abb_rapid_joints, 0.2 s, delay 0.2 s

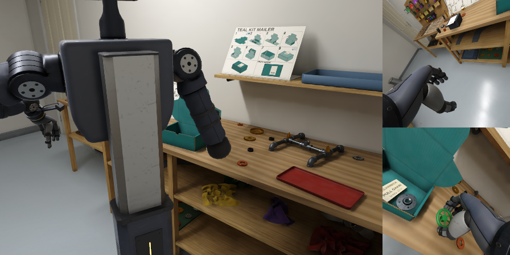R joints -12 20 27 128 -3 -99 44, 346 -486 928, -1 -1 -100, 43 -90 0, 49, tips 15 15 125, 21 79 125, 3 80 126, -12 74 121, -27 75 109. L joints 35 66 -56 131 39 -61 45, 435 216 953, 0 0 -100, -94 35 0, 61, tips 15 -9 125, 21 -85 125, 4 -85 125, -13 -86 122, -27 -88 109. Torso joints 775. Base. Camera -782 169 1381, 84 -42 -33, -45 -89 -1
T_ROB_R: MoveAbsJ [-12.3,20.1,27.2,128.0,-2.7,-98.5,44.3], vmax, fine, tool0;
T_ROB_R: g_MoveTo 49.2;
T_ROB_R: Set_thumb [15.1,15.3,124.5];
T_ROB_R: Set_index [21.3,79.1,125.3];
T_ROB_R: Set_middle [3.4,79.9,125.7];
T_ROB_R: Set_ring [-12.5,73.5,121.5];
T_ROB_R: Set_little [-27.2,75.3,109.3];
T_ROB_L: MoveAbsJ [35.4,66.4,-56.2,130.7,39.0,-60.8,44.7], vmax, fine, tool0;
T_ROB_L: g_MoveTo 61.4;
T_ROB_L: Set_thumb [15.1,-8.8,124.7];
T_ROB_L: Set_index [20.9,-85.4,125.4];
T_ROB_L: Set_middle [4.3,-85.0,125.3];
T_ROB_L: Set_ring [-12.6,-86.1,121.7];
T_ROB_L: Set_little [-27.5,-88.1,109.3];
Set_torso [774.7];
Set_base [0.0,0.0,0.0];

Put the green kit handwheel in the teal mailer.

T_ROB_R: MoveAbsJ [-2.4,22.9,17.0,120.4,0.5,-94.7,38.6], vmax, fine, tool0;
T_ROB_R: g_MoveTo 34.1;
T_ROB_R: Set_thumb [15.9,30.8,122.3];
T_ROB_R: Set_index [20.6,69.4,124.3];
T_ROB_R: Set_middle [3.8,73.7,124.7];
T_ROB_R: Set_ring [-12.5,74.3,121.5];
T_ROB_R: Set_little [-27.2,75.1,109.3];
T_ROB_L: MoveAbsJ [35.4,66.4,-56.2,130.6,39.1,-60.8,44.6], vmax, fine, tool0;
T_ROB_L: Set_thumb [14.9,-7.8,124.6];
T_ROB_L: Set_index [20.9,-85.6,125.3];
T_ROB_L: Set_middle [4.3,-84.9,125.4];
T_ROB_L: Set_ring [-12.6,-86.2,121.7];
T_ROB_L: Set_little [-27.6,-87.6,109.5];
Set_base [0.1,0.0,0.0];
